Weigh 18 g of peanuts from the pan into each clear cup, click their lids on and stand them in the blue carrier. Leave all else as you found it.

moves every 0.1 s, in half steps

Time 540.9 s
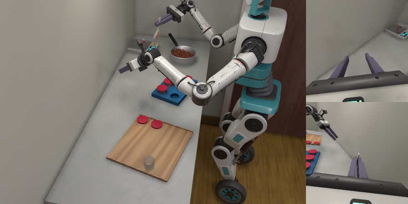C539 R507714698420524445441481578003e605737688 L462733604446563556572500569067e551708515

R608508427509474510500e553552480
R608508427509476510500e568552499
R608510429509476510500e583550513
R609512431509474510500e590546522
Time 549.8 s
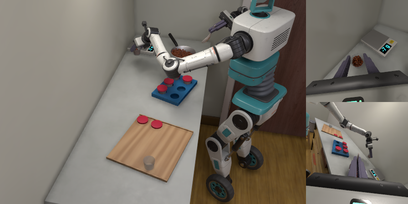C539 R586720689419524447442460571003e677757684 L470748680459571558581500558051e523713575

B500500575
L499500498 B500500578
B500500579
B500500579
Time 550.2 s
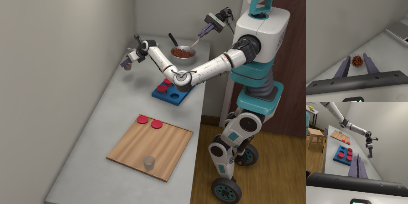C539 R568720672434524429427460555003e658757689 L458748636446571546565500576051e534713547

R500500500 B500500577
B500500574
B500500570
B500500565
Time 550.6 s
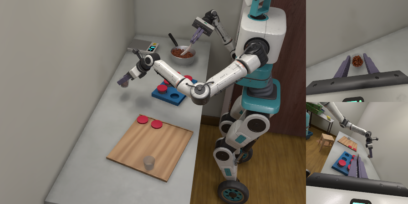C539 R557720656449524417417460539003e639757690 L456748598438571535549500587051e551713523

L501500502 B500500558
B500500551
B500500543
L501500502 B500500534
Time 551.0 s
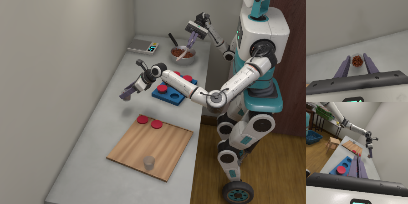C539 R550720639464524410412460525003e626757688 L461748565433571523533500594051e566713509

R501500502 B500500524
L499500502 B500500514
R501500502 L499500504
R501500502 L499498502
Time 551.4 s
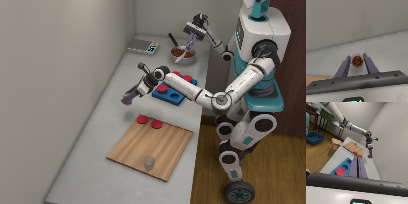C539 R549720636467524409411460521003e622757686 L463748559432571521530500596051e571714505

hold
hold
hold
L511502501500502500500
L526504505
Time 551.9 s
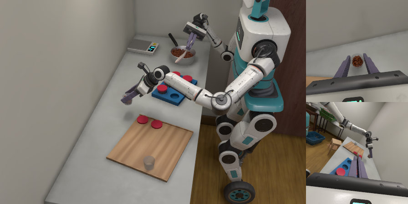C539 R549720636467524409411460522003e622757687 L463748559432571521530500595051e571714505

L550510508500506500500
L570514511500508500500
L587516512500510500500
L596518514500512500500
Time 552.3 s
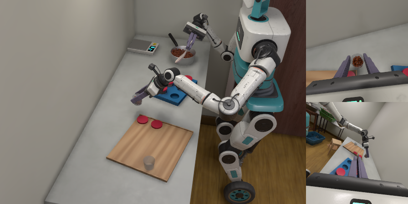C539 R549720636467524409411460521003e622757687 L475750561433570524534500594051e580715497

L598520515499512498500
L599522517501512498500
L592528515502512499500
L579534512500510500500
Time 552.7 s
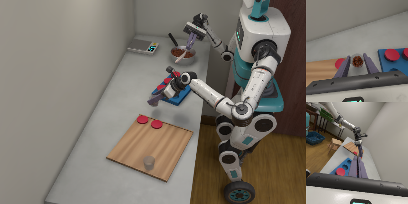C539 R549720636467524409411460521003e622757687 L499756565436570531543500590051e592714488

L546546509499506498500
L516552504
L502546499
L500530500
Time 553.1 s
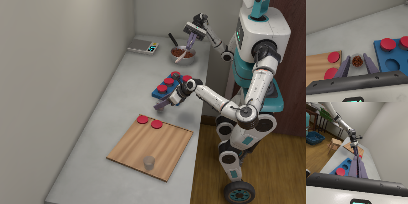C539 R549720636467524409411460522003e622757687 L505766566437571532546500589051e596716487

L500514500
hold
hold
hold
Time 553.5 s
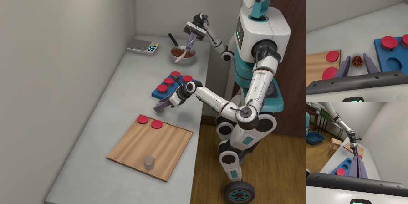C539 R549720636467524409411460522003e622757687 L505768566437571532546500589051e596717487

L500500500500502500516
hold
L500500500500500500500
hold
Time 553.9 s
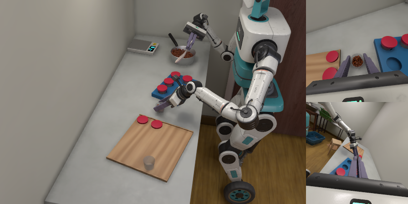C539 R549720636467524409411460522003e622757687 L505768566437571533546500589051e596717487

hold
hold
L500494500
L500484500
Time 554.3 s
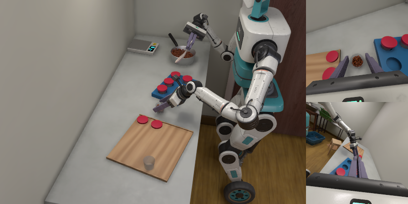C539 R549720636467524409411460522003e622757687 L505767566437571533546500589067e596717487

L499466498e494482493
L499442498500498500500e490474493
L494432495499492498500e485478498
L485442486500480494500
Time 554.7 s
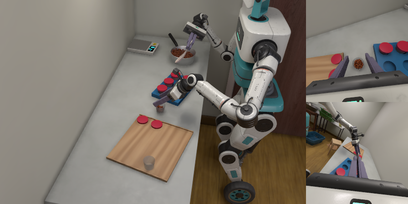C539 R549719636467524409411460521003e622757687 L505756565437571531544500590067e594712486

L474460474503464489503
L464484463504448484500
L458498456503438480500
L457504452500434479500
